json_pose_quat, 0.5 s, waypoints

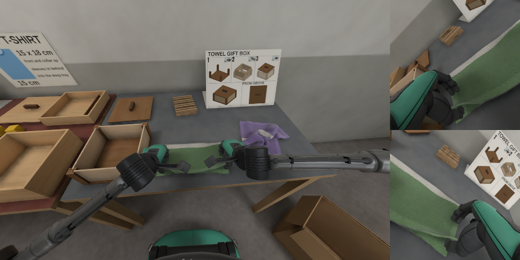R 395 -134 33, 5 1 -100, 100 2 5, 43, tips 15 18 124, 24 75 126, 7 76 125, -10 41 66, -21 39 59. L 383 101 33, 5 0 -100, -100 -1 -5, 32, tips 15 -23 124, 23 -71 125, 6 -71 125, -10 -40 66, -21 -39 59. Base. Head -3 40. Camera 141 -4 489, 67 -3 -74, -4 -100 1
{"right": {"position": [0.395, -0.134, 0.033], "rotation": [0.015, 0.701, 0.712, 0.022], "gripper": 0.043, "thumb": [0.015, 0.018, 0.124], "index": [0.024, 0.075, 0.126], "middle": [0.007, 0.076, 0.125], "ring": [-0.010, 0.041, 0.066], "little": [-0.021, 0.039, 0.059]}, "left": {"position": [0.383, 0.101, 0.033], "rotation": [0.019, -0.710, 0.704, -0.020], "gripper": 0.032, "thumb": [0.015, -0.023, 0.124], "index": [0.023, -0.071, 0.125], "middle": [0.006, -0.071, 0.125], "ring": [-0.010, -0.040, 0.066], "little": [-0.021, -0.039, 0.059]}, "base": [0.000, 0.000, 0.000], "head": [-0.045, 0.700]}

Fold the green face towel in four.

{"right": {"position": [0.379, -0.107, 0.067], "rotation": [-0.038, 0.638, 0.768, -0.042]}, "left": {"position": [0.397, 0.133, 0.123], "rotation": [0.012, -0.710, 0.704, -0.013], "gripper": 0.033, "ring": [-0.010, -0.040, 0.065]}}
